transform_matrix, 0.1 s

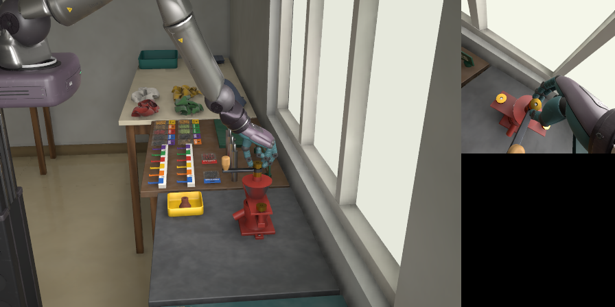R 629 20 210, -1 15 -99, 100 5 0, 22, tips 15 27 124, 24 64 125, 6 64 125, -10 40 60, -21 40 55. Base. Camera 423 -1215 751, 10 92 -38, 99 -10 0
matrix: -0.045 0.999 -0.011 0.629 0.987 0.047 0.152 0.020 0.153 -0.003 -0.988 0.210; gripper: 0.022; thumb: 0.015 0.027 0.124; index: 0.024 0.064 0.125; middle: 0.006 0.064 0.125; ring: -0.010 0.040 0.060; little: -0.021 0.040 0.055
base: 0.000 0.000 0.000

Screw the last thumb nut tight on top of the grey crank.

matrix: -0.047 0.999 -0.010 0.629 0.987 0.048 0.153 0.021 0.153 -0.003 -0.988 0.210; gripper: 0.007; thumb: 0.017 0.053 0.116; index: 0.022 0.053 0.122; middle: 0.006 0.052 0.120; ring: -0.010 0.041 0.057; little: -0.021 0.040 0.053
